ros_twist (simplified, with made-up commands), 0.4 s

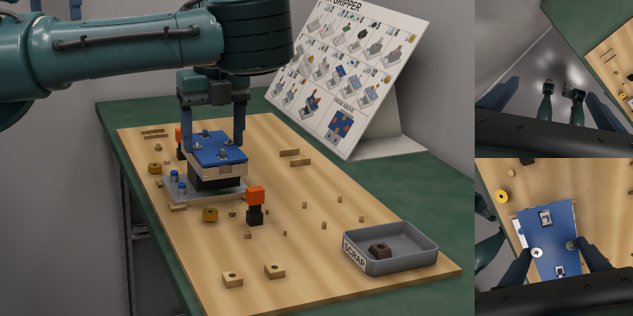R 422 -281 100, 0 0 -100, 81 -58 0, 76. L 490 169 255, 0 0 -100, 0 -100 0, 110. Base. Camera -336 -853 484, 75 52 -40, 57 -82 1

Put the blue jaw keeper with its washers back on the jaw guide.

right_twist: {linear: {x: 0.001, y: 0.000, z: -0.009}, angular: {x: 0.00, y: 0.00, z: 0.00}}
right_gripper: {position: 0.068}
left_twist: {linear: {x: 0.000, y: 0.000, z: 0.000}, angular: {x: 0.00, y: 0.00, z: 0.00}}
left_gripper: {position: 0.110}
cmd_vel: {linear: {x: 0.000, y: 0.000}, angular: {z: 0.000}}
